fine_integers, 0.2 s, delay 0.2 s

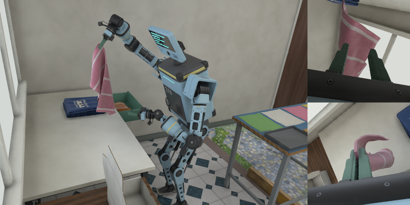R 595 -176 1416, 58 4 -81, -28 -92 -25, 3. L 418 -31 967, 75 -65 -8, 66 76 0, 38. Base. Camera 1002 1477 1769, -41 -82 -40, -90 43 6
59487,-17616,141555,-27987,5300,-8851,290,41785,-3129,96681,5859,15752,-5434,3778,0,0,0

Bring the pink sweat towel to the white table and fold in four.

59308,-17650,141515,-27511,4887,-8014,69,41781,-3132,96678,5860,15751,-5433,3778,2,14,0
